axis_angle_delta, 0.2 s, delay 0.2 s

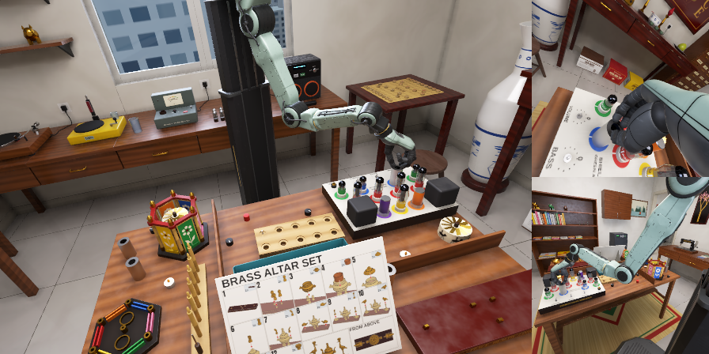R 629 230 154, 3 2 -100, 68 73 3, 14, tips 19 41 148, 31 74 150, 8 74 150, -13 48 80. Base. Camera 1174 -712 818, -71 42 -56, 57 82 -10

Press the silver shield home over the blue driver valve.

position: 0.2 0.4 0.2; rotation: -0.62 0.78 -0.01 1.9; gripper: 0.3; thumb: 0.1 0.6 -0.2; index: -0.1 -0.5 -0.1; middle: 0.0 -0.4 -0.2; ring: 0.0 0.0 -0.6
base: 0.0 0.0 0.0
